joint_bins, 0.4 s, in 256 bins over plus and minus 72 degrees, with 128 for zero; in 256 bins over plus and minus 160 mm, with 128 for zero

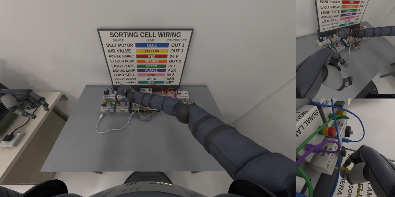R joints 62 -9 -94 44 4 -23 10, 690 166 906, 79 -12 -60, 17 98 4, 0, tips 15 39 124, 15 62 126, 6 45 63, -11 43 56, -22 42 51. L joints 77 103 -78 101 -39 78 172, 341 410 1157, -41 -64 -65, -91 35 23, 16, tips 15 -25 124, 15 -68 125, 7 -43 74, -10 -40 66, -22 -39 59. Torso joints 789. Base. Head 0 50. Camera 127 1 1495, 64 0 -77, 0 -100 0

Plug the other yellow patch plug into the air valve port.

122 127 134 124 110 131 135 0 128 128 128 128 128 128 128 128 128 128 128 128 128 128 128 128 128 128 128 128 128 128 42 128 128 128 128 128 128 128 128 128 128 128 128 128 128 128 128 128 128 128 128 128
